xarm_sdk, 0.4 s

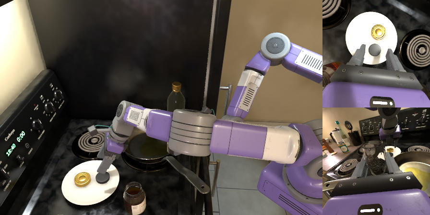R 399 311 162, 34 94 -9, 94 -34 0, 50. L 555 502 89, 25 43 -87, 87 -50 0, 60. Camera -84 773 786, 62 -53 -58, -65 -76 -1
right.set_servo_cartesian([398.8, 310.6, 162.2, -179.1, -84.8, 69.3])
right.set_gripper_position(456)
left.set_servo_cartesian([555.1, 502.2, 89.0, 180.0, -29.8, 59.9])
left.set_gripper_position(546)

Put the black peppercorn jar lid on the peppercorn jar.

right.set_servo_cartesian([398.6, 310.6, 162.5, -179.3, -84.9, 69.4])
right.set_gripper_position(367)
left.set_servo_cartesian([557.9, 508.9, 66.0, 180.0, -29.8, 59.9])
